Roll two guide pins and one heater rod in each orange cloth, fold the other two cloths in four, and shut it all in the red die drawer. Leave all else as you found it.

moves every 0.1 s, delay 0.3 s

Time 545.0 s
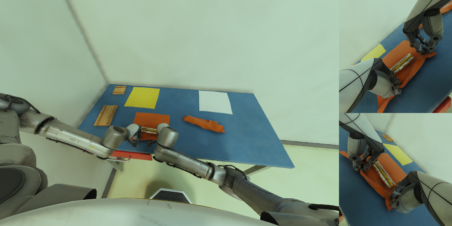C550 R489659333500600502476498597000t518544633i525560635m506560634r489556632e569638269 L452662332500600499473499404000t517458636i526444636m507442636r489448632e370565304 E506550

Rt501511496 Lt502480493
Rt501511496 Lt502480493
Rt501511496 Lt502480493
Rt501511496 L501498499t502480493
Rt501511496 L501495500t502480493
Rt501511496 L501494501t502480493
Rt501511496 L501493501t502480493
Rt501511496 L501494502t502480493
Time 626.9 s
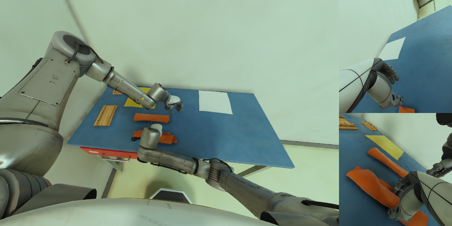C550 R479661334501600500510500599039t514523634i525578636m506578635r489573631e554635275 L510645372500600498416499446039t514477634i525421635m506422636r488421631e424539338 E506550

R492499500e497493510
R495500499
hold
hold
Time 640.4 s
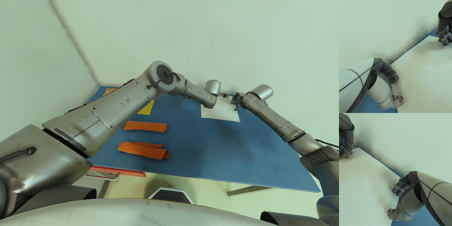C550 R615646386500600500515500599044t514521634i525581635m506581635r489582631e631598274 L564646394500600498485498401043t514479634i525420635m507420636r488419631e489555328 E506550

R499502499 Lm500499500
Rt500501500i500498500m500499500r500498500 L498502499t500499500i500502500m500501500r500501500
R499502500t500503500r500495500 Lt500496500r500504500
R499502501t501509499i499495500m500498500r500494500 L498502500t500499500i500501500r500501500e502510497
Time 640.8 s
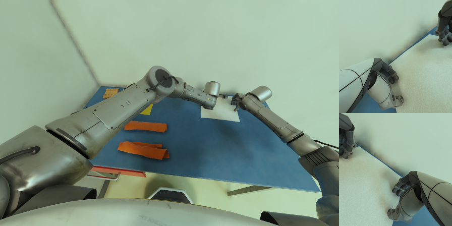C550 R615647387500600500515500599044t514521634i525581635m506581635r489582631e631599274 L565647394500600498485498401043t514479634i525419635m506420635r488419631e488560329 E506550

R499502502t501514498i499493499m500496500 L499502501t500499500r500503500e502513496
Rt501514497i499492498m500496499r500497500 Lt500495499i500503500m500501500r500504500e501512496
R500502501t500511498i500493499m500496500r500496500 L498501501t501489498i499506499m500502500r500505500
R500501501t500507499i500495500m500496500r500496500 L498501501t501486497i499507499m500503499e502511496
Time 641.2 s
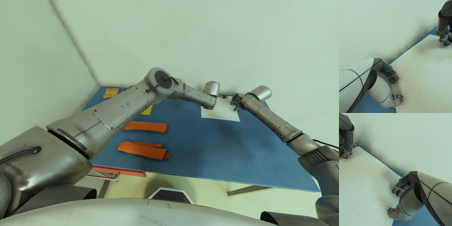C550 R615647388500600500515500599034t515528633i525577635m506578635r489576631e630599275 L565647395500600499485499401039t514477634i525422635m506422635r488422631e488562328 E506550

R500501501t499504499i500496500r500496500 L499501500t500489498i499507499m500504500r500503500e501513495
R500501500t499504499i500496499m500497500r500496500 L498501500t500493499m500503500r500503500e503511496
R500501500t499504499i500496499m500497500r500496500 L498501500t499495499i500504499m500503500r500503500e503508495
R500501501t499503500 L498500500t499495499i500504499m500503500r500503500
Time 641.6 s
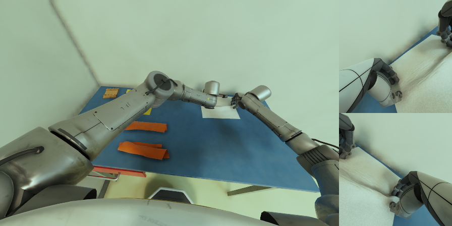C550 R615647388500600501515500599017t517538632i524570634m506573634r489572631e630599275 L565648396500600498485498401023t516466632i524428634m506425634r488426631e488564328 E506550

R500500501t499503500m500498500r500498500 L498500501t499496499i500504500r500503500
R500500501t499503500i500498500m500498501r500498500 L499500501t499497499m500502500
R500500501t499503499i500498500r500498500 L499500500t499497500i500503500m500502501r500503500
Rt499503499i500498500m500499500r500498500 L499500500t498510504i501495502m500497502r500501500
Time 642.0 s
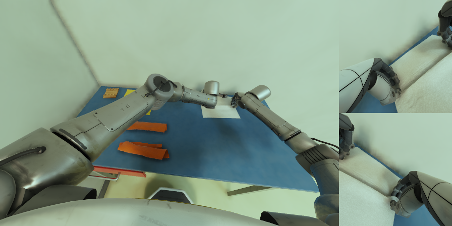C550 R615648389500600500515500599009t517542631i524566633m506569633r489568631e629599276 L565648397500600498485498401012t517460631i524433633m506430633r488430631e488566327 E506550

R499500500t499503499i499497500m500499500r500497500 Lt498508504i501497502m500500502
Rt499502500 Lt499505502m500498502r500502500
Rt499502500 Lt500494498i500502500m500501500r500504500
Rt499503500i500498500m500499501r500499500 Lt501488496i499505498m500503499
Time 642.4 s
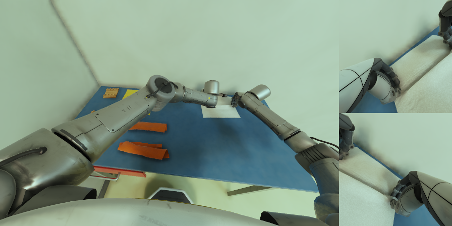C550 R616648390500600500515500599005t518544631i524564633m506566633r489566631e629599277 L565648398500600498485498401012t517461633i524435634m506432634r488433631e489567327 E506550

Rt499503499i500498500m500498501r500499500 L498501498t500491498i500504499m500502500r500503500
Rt499502500r500498500 Lt499507502i501496501m500499501r500496500
Rt499500500i500499500r500498500 Li501494502m500497502
Rt499499501r500498500 Li501493503m500497503
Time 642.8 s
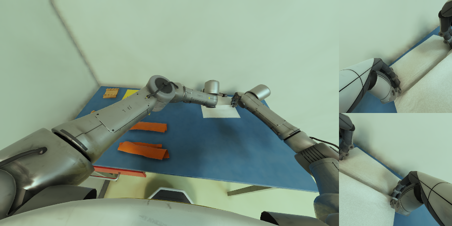C550 R616648390500600500515500599003t518544631i524563634m506565634r489564631e629599277 L565648398500600498485498401004t518456631i524437633m506434634r488436631e489567327 E506550

Rt499498501 Lt499506501i501494502m500497502
Rt499497501i501501501m500501501r500499500 Lt499505501i501494502m500496502
Rt499497501r500499500 Lt500502501
Li500495501
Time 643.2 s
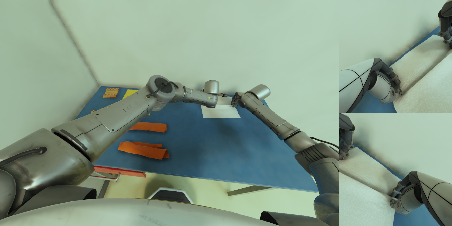C550 R616647390500600500515500599003t518544632i524562634m506563634r489561631e629599277 L565647398500600498485498401013t516464634i525435635m506434635r488432631e489567327 E506550

Rt499497501r500499500
hold
Rt499497501
hold
Ri500502501 Lt500501500i501496502m500496502
L498499498t500503499i501494501m500495501r500498500
L499495498t500502499i501495501m500496501r500499500
L500493497t499503499i501494500m500494500r500497500
Rr500499500 L500492496t500501501i500500499m500499500r500499500
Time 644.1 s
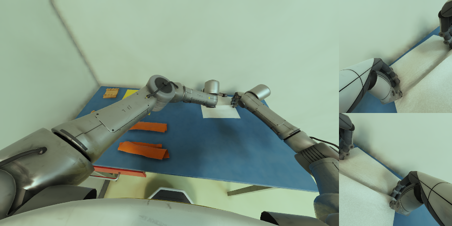C550 R616647390500600500515500599006t517541633i525563635m506564634r489560631e629599278 L565647398500600498485498401017t516466635i524432635m506433635r488432631e489567327 E506550

L500494496t499504500i499499499m500498499r500496500
L500497496501500500500t500502500i499502499m500501499r500498500
L501499495502499499500t499505500i500497500m500497499r500495500
L501500495t500502500i500499500m500499500r500498500
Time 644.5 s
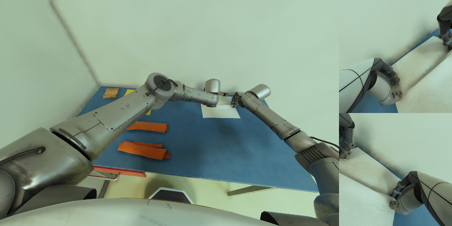C550 R616647390500600500515500599007t517540633i524563635m506564635r489560631e629598277 L565645397500600498485498401026t515469634i526426636m506427636r488430631e488565327 E506550

L501500494502499500500t499504500i500496500m500496500r500495500
L501500494t500501500i500499500m500499500r500499500
L500500495502500500500t499504500i500496500m500496500r500496500
L499501497t499505500i500495500m500495500r500495500
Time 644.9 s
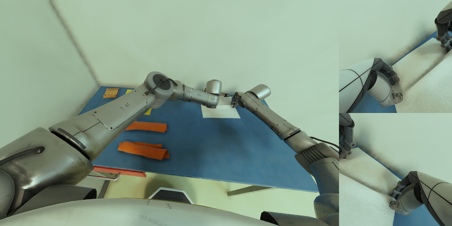C550 R616647390500600500515500599007t517540633i524563635m506564635r489559631e629599277 L566645396501600500486500401031t515473634i525425636m506426635r488425631e488565328 E506550

L499502498i500496500
L499503499500499499500
L499504499
L498505499500500500500
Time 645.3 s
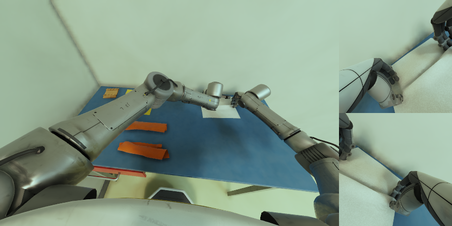C550 R616647390500600500515500599007t517540633i524563635m506564635r489559631e629599277 L567646394500600503486503401038t514476634i525422635m506422635r488421631e488565328 E506550

hold
Lt500498500i500501500m500501500r500501500
Lt500497500i500502500r500504500
L499502500t501492499i500504499m500502499r500506500
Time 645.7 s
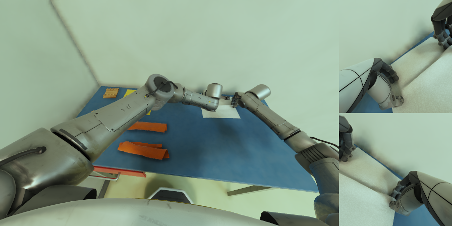C550 R616647390500600500515500599007t517540633i524563635m506564635r489559631e629599277 L567647394501600503487503401043t514479634i525420635m506419635r488418631e488567327 E506550

L499502501t501488498i500506499m500503499
L499501501t501488498i499506499m500503499r500504500
L499501502t500491499m500503500
Lt500492499i499505499m500504500r500503500
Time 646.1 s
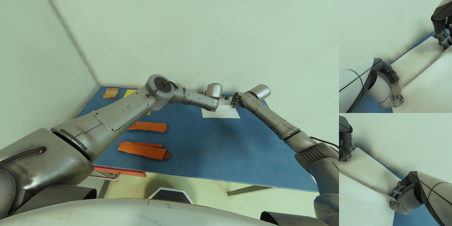C550 R616647390500600500515500599007t517540633i524563635m506564635r489559631e629599277 L567647395501600502487502401038t514476634i525423635m506421635r488423631e489567327 E506550

L499500501t500494499i500504499r500503500
Lt500494499i500505500m500504500r500504500
L499500501t499496499i500504500m500503500r500504500
L499499501t499497499m500503500
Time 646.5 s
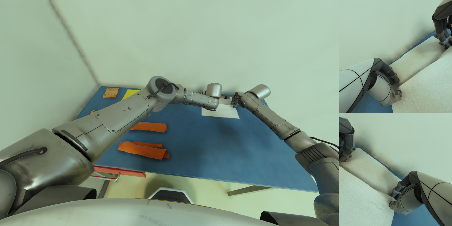C550 R616647390500600500515500599007t517540633i524563635m506564635r489559631e629599277 L567648396501600502487502401022t516465632i524428634m506424634r488426631e489568326 E506550

L499500501t499496499i500503499m500503500r500503500
Lt499497500i500503500m500503500r500503500
L498499500t499497500
L498499500t499498500i500502500m500502500r500502500
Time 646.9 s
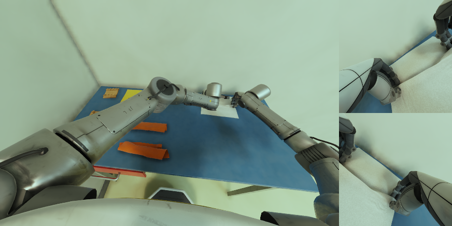C550 R616647390500600500515500599007t517540633i524563635m506564635r489559631e629599277 L568648397501600503487503401012t517459631i524433634m506429634r488431631e490568326 E506550

L499499500t499497499i500503499m500502500r500502500
Lt499497499m500502500r500503500
Lt499497499i500502500m500502500
Lt499498500
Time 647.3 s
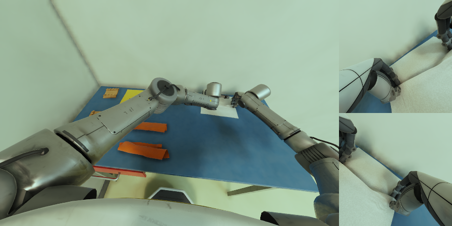C550 R616647390500600500515500599007t517540633i524563635m506564635r489559631e629599277 L568648398501600503486503401006t518456631i524436634m506432634r488434631e491569325 E506550

Lt499498500i500502500r500501500
Lt499500500i500501500r500501500
L497499499t499502501i500500501r500502500
L496499499t498504502i500499501m500500501
Lt498505502i500498501
Lr500501500
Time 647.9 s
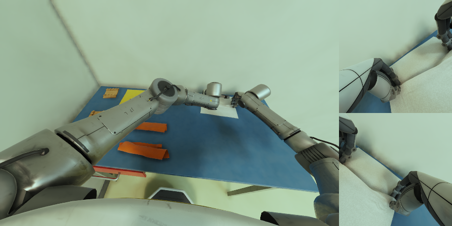C550 R616647390500600500515500599007t517540633i524563635m506564635r489559631e629599277 L568648398501600503487503401001t518454631i524439634m506435634r488437631e491569325 E506550

Lt499504501r500501500
hold
Rt500501500i500499500m500499500 Lt499504502i501498501
Rt500506499i500497499m500498500
Rt501511497i499494498m500497499 Lt499504501
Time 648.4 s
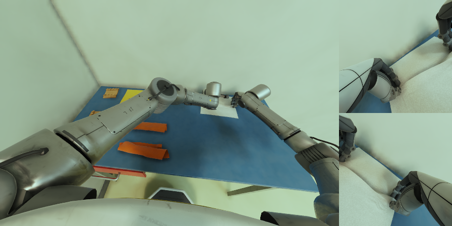C550 R616647390500600500515500599007t517540633i524563635m506564635r489559631e629599277 L567648398501600503487503401006t517458632i524437634m506435634r488439631e491569325 E506550

Rt501511496i499494498m500497499 Lt499503501i500501500r500501500
Rt500509496m500497499r500499500 Li500501500
Rt500508497
Rt500508497 Lr500501500
Rt500508498
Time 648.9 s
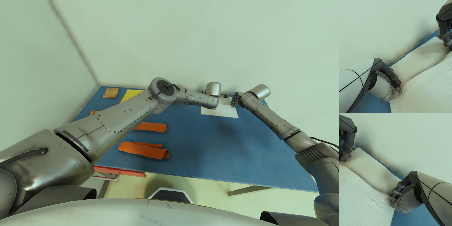C550 R616647390500600500515500599000t518545632i524561634m506561634r489559631e629599277 L567647398501600503487503401007t517459633i525437635m506435635r489440631e491568325 E506550

Rt500508497 Lm500501501
Rt500508497
Rt500508497i500494498
Rt500508497 L498500498
R499498499t500508497 L498498498t499505501i500498500m500499500r500497500
R499496499t500508497 L498496498t499505501i500497500m500498500r500494500
R499494499t500508497 L498494498t499508501i500495500m500495500r500490500
R499492498t500508497 L498493497t499503500i500498500m500498500r500495500
R499492498t500508497r500499500 L498492497t499505500i500496500m500497500r500495500
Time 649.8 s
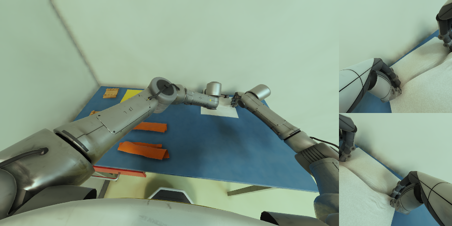C550 R615647390500600500515500599000t518545632i525560634m506561634r489558631e629599277 L567647398501600503487503401008t517460634i525437635m506436635r489440631e490568325 E506550

R499492498t500508497 L498492498t500501500i500499500m500499500r500498500
R499493499500499500500t500508497 L498493498500501500500t499504500i500496500m500497500r500496500
R499493499500498500500t500508497 L498494497499502500500t500502500i500498500m500498500r500498500
R499493498500497500500t500508497 L498494497499503500500t499503500i500497500m500497500r500497500
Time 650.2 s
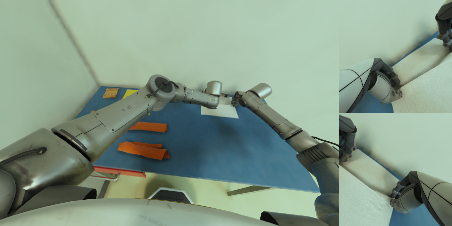C550 R615645389500600500515500599000t518545632i525560634m506561634r489558631e630598277 L567645397501600503487503401018t516466634i525433635m506432635r488432631e489566326 E506550

R498492498500497500500t500508497 L497494498499503500500
R498492498500497500500t500508497 L497494497499503500500t500503500i500497500m500497500r500497500
R499492498500497500500t500508497 L498494496498503500500i500498500
R500492498500497500500t500508497 L498494496498503500500t499503500i500497500m500497500r500497500
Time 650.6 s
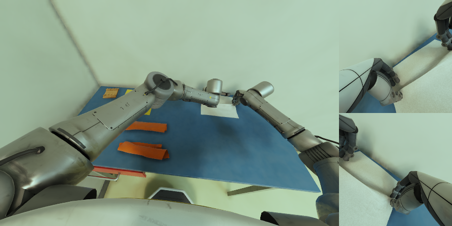C550 R616643389500600500513500599000t518545632i525560634m506561634r489557631e631596277 L567643397501600502484502401024t515469634i525429635m506429635r488429631e487564328 E506550

R499492498500497500500t500508497 L498493496499503500500
R498492497500497500500t500508497 L498493497499503500500t500503500i500497500m500497500r500497500
R498492498500498500500t500508497 L498494497499502500500
R499495498500499500500t500508497
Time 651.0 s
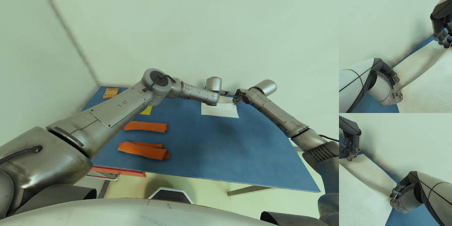C550 R615640389500600500508500600000t518545632i525560634m506561634r489557631e632594276 L567641396501600499480499402030t515472634i525426635m506426635r488426631e486562329 E506550

Rt500508497
Rt500508497
Rt500508497
Rt500508497 L498501499t500501500i500499500m500499500r500499500
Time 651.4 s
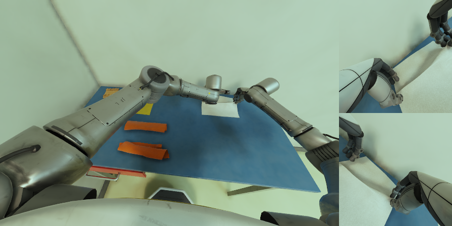C550 R615637388500600500505500600000t518545632i525560634m506561634r489557631e633593276 L567639395500600498477498403035t514475634i525424635m506423635r488423631e484560330 E506550

Rt500508497 L499504502500499500500
Rt500508497 L499507504499498501500t500502500i500498500m500498500r500498500
Rt500508497 L499507504499497501500
Rt500508497 L499506503499497500500
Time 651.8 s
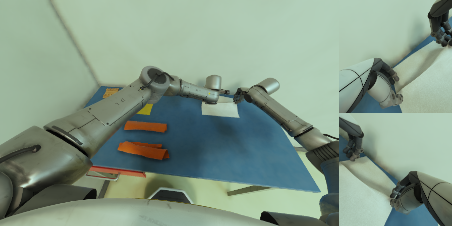C550 R615637388500600500505500600000t518545632i525560634m506561634r489557631e633593276 L567640396500600498477498403036t514475634i525423635m506423636r488422631e484561330 E506550

Rt500508497 L498506501
Rt500508497 L498506499500499500500
Rt500508497 L498505500
Rt500508497 L498504499
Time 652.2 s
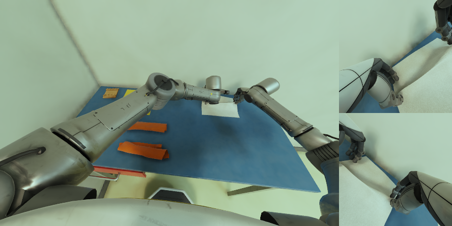C550 R615637388500600500505500600000t518545632i525560634m506561634r489557631e633593276 L567643398500600496481496402039t514477634i525421635m507421636r488421631e489565327 E506550

Rt500508497 L498504498
Rt500508497 L497504499
Rt500508497 L497503499
Rt500508497 L498502498
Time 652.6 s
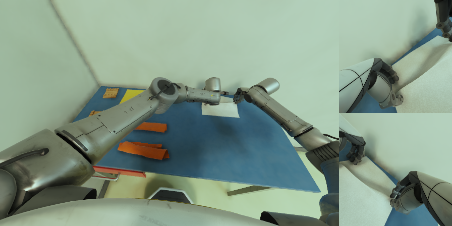C550 R615637388500600500505500600000t518545632i525560634m506561634r489557631e633593276 L567646398499600496481496402039t514477634i525421635m507421636r488421631e492568324 E506550

Rt500508497
Rt500508497 Lt500499500r500502500
Rt500508497 L497501496t501493499i500502500m500501500r500506500
R499499500t500508497 L497501495t501488498i500505500m500502500
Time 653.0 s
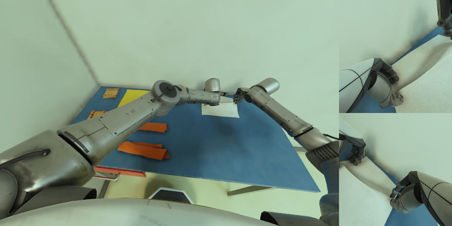C550 R615637388500600500505500600000t518545632i525560634m506561634r489557631e633593276 L567647399500600497481497402038t514477634i525422635m506423635r488421631e493570323 E506550

Rt500508497 Lt501485497i499507499m500504500
Rt500508497 L497501495t501488497i499507499m500504499r500503500
Rt500508497 Lt500492498i500505499m500504500r500503500
Rt500508497 L497501495t499495499i500504499m500503500r500504500
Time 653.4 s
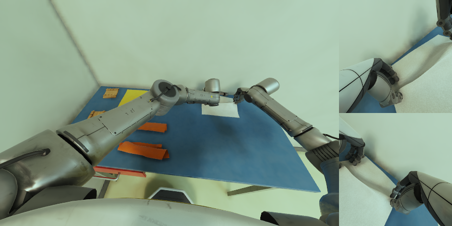C550 R615638389500600500505500600000t518545632i525560634m506561634r489557631e633593276 L567647399500600497481497402028t515469633i525425635m506424635r488426631e493570324 E506550

Rt500508497 Lt499497499
Rt500508497 L498500495t499497500i500503500m500502500r500502500
Rt500508497 Lt499497500i500503500m500502500r500502500
Rt500508497 L497500496t499497500m500502500
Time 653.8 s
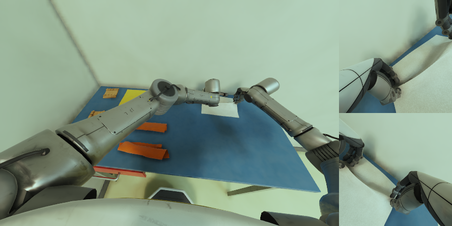C550 R615637388500600500505500600000t518545632i525560634m506561634r489557631e633593276 L567648398500600497481497402013t517460631i524431634m506429634r488430631e492569324 E506550

Rt500508497 L497500496t499497499i500503499m500503500r500503500
Rt500508497 L497500496t499497499i500503500
Rt500508497 Lt499498500
Rt500508497 Lt499498500m500501500r500501500
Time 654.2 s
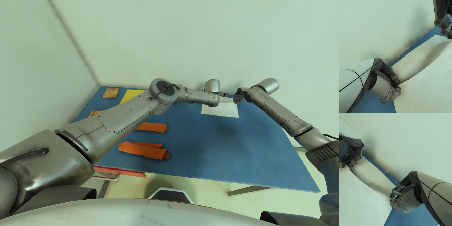C550 R615637388500600500505500600000t518545632i525560634m506561634r489557631e633593276 L567648398499600497481497402008t518457631i524434634m506431634r488432631e491569325 E506550

Rt500508497 Lt499497500i500502500m500502501r500502500
Rt500508497 Lt499497499i500503499m500502500
Rt500508497 Lt499497499m500502500r500502500
Rt500508497 Lt499498500i500502500r500502500
Rt500508497 Lt499500500
Rt500508497 Lt499497499i499503499m500502500
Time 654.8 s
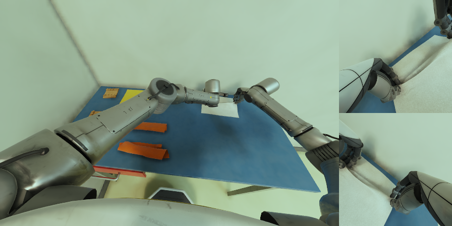C550 R615637388500600500505500600000t518545632i525560634m506561634r489557631e633593276 L567648397500600497481497402003t518455631i525436634m506434634r488436631e491569325 E506550

Rt500508497 Lt499496499i499504499m500503500r500501500
Rt500508497 Lt499495499
Rt500508497 Lt499496499
Rt500508497 Lt500495499i500504499m500502500r500501500
Rt500508497 Lt500495499
Rt500508497 Lt500495498r500501500
Rt500508497 Lt500494498i499505499m500503499r500502500
Rt500508497 Lt500494498
Rt500508497 L498498497t500494498
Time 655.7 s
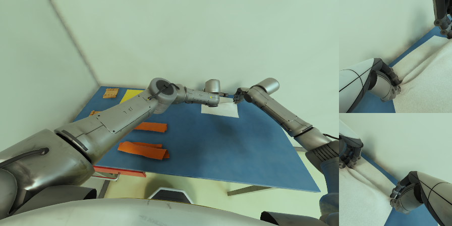C550 R615637388500600500505500600000t518545632i525560634m506561634r489557631e633593276 L567647397500600497481496402001t518454632i524437634m506436635r489439631e491569325 E506550

Rt500508497 L498495497t500494498i500505498
R499498499t500508497 L497492498t500494498i500506498m500503499
R499497499t500508497 L497489498t500493498
R499496498t500508497 L498488497t500493498
R499496498t500508497 L498487497t500493498r500501500
R499496499t500508497 L498487497t500493498m500504499e501491501
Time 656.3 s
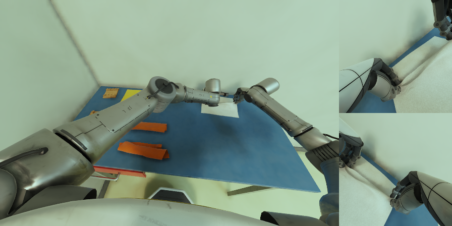C550 R615637388500600500505500600000t518545632i525560634m506561634r489557631e633593276 L567646397499600496481496402001t518454632i525438634m507437635r489440632e490567326 E506550

R499496499t500508497 L498487497t500493497
R499494499t500508497 L498486498t500493497
R499492499t500508497 L498485498t500493497i499507498r500501500
R499489498t500508497 L498484496501499500500t500492497
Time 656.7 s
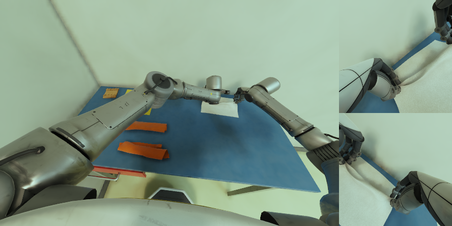C550 R615636388500600500505500600000t518545632i525560634m506561634r489557631e633592276 L567641397500600496481496402001t518454632i525438635m507436635r489441632e488563328 E506550

R499487498500501500500t500508497 L497482496t500492497
R499485498t500508497 L498481496t500492497
R498485497t500508497 L498482496500499499500t500492497
R499485497500501500500t500508497 L498482495t500492497
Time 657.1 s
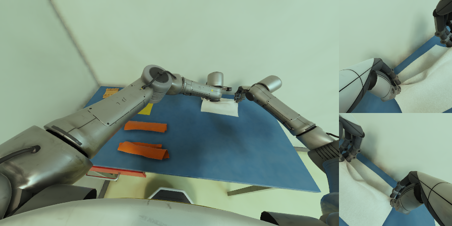C550 R616634388500600500505500600000t518545632i525560634m506561634r489557631e634591276 L567636396500600497482497402001t518454632i525438635m507437635r489442632e486559329 E506550

R499485497t500508497 L498482495501499500500t500492497e500489501
R499485496t500508497 L498483494t500492497e500487500
R499485494t500508497 L497484492500499500500t500492497
R498484493500501500500t500508497 L497484491t500492497
